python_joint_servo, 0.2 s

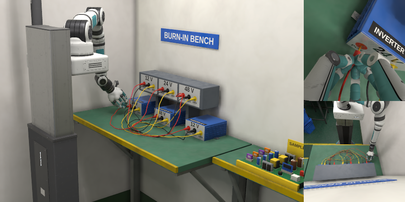R joints -46 74 91 63 -33 89, 566 345 53, 66 -3 -75, -27 -94 -21, 7, tips 0 -12 145, 9 -4 145, 6 8 145, -5 11 146, -11 -6 145. Torso joints 902. Base. Camera -895 -1759 752, 60 76 -25, 78 -62 1
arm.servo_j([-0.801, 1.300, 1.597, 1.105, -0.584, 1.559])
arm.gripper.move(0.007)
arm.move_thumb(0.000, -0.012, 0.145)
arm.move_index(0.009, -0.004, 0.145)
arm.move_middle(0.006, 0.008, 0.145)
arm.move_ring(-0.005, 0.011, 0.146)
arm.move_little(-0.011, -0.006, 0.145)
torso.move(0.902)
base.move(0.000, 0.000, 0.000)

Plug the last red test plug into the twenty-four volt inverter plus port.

arm.servo_j([-0.790, 1.305, 1.579, 1.110, -0.576, 1.541])
arm.gripper.move(0.000)
arm.move_thumb(0.000, -0.007, 0.142)
arm.move_index(0.003, -0.001, 0.141)
arm.move_middle(0.002, 0.002, 0.141)
arm.move_ring(-0.002, 0.001, 0.140)
arm.move_little(-0.003, -0.001, 0.140)
